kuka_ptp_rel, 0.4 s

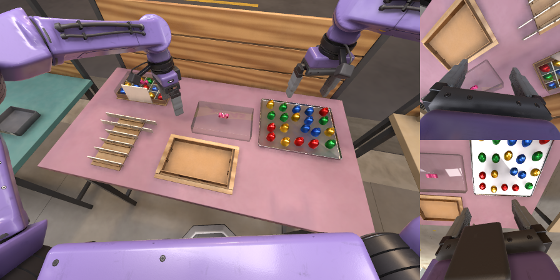R joints 152 44 30 98 -23 -95 56, 502 -304 1104, 0 0 -100, 0 -100 0, 94. L joints 127 17 44 80 -14 -88 5, 544 112 1028, -12 -4 -99, 85 52 -13, 94. Torso joints 760. Base. Head -2 58. Camera 119 -3 1461, 53 -2 -85, -3 -100 0

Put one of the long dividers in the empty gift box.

R: PTP_REL {A1 0.06, A2 0.09, A3 -0.04, A4 0.10, A5 -0.07, A6 0.04, A7 0.00}
L: PTP_REL {A1 -19.95, A2 13.28, A3 20.28, A4 -6.00, A5 -21.83, A6 -5.89, A7 -25.86}
